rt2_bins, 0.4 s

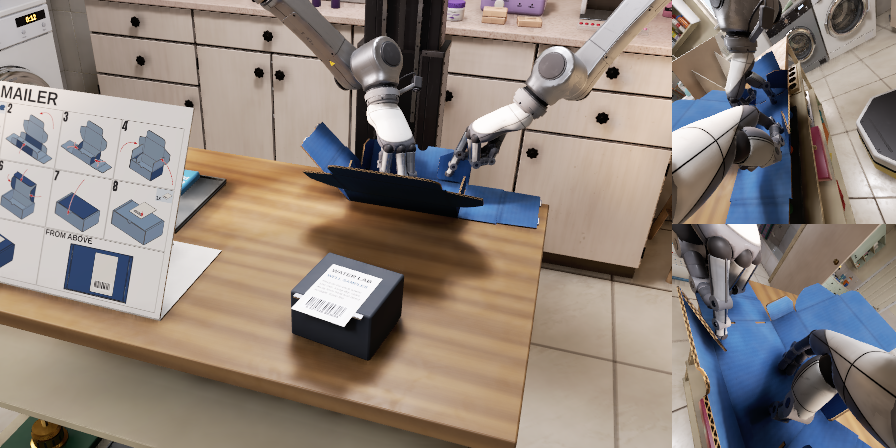R 519 118 819, 5 -6 -100, 83 56 1, 50, tips 13 18 134, 26 85 135, 7 83 135, -10 43 72. L 444 276 830, 0 0 -100, -34 94 0, 0, tips 28 -88 98, 24 -114 134, 6 -43 69, -11 -43 71. Base. Camera 1655 338 1410, -82 -24 -51, -29 96 1

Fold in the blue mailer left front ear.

0 128 128 128 128 128 128 123 128 129 128 128 127 128 128 128 128 128 128 128 155 120 151 128 128 128 255 128 128 128 129 125 127 128 128 128 128 128 128 128 128 128
